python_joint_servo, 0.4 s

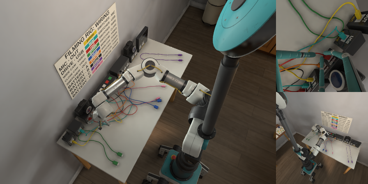R joints 111 6 -110 75 -97 65 -111, 688 115 44, 43 2 -90, 90 6 43, 24, tips 0 -29 167, 12 6 199, -12 6 200. Torso joints 246. Base. Camera 146 500 1367, 25 -47 -85, -88 -47 0
arm.servo_j([1.937, 0.103, -1.918, 1.307, -1.688, 1.141, -1.941])
arm.gripper.move(0.024)
arm.move_thumb(0.000, -0.029, 0.167)
arm.move_index(0.012, 0.006, 0.199)
arm.move_middle(-0.012, 0.006, 0.200)
torso.move(0.246)
base.move(0.000, 0.000, 0.000)

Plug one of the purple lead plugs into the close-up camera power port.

arm.servo_j([1.955, 0.109, -1.911, 1.328, -1.680, 1.155, -1.932])
arm.move_index(0.012, 0.006, 0.200)
arm.move_middle(-0.011, 0.007, 0.200)
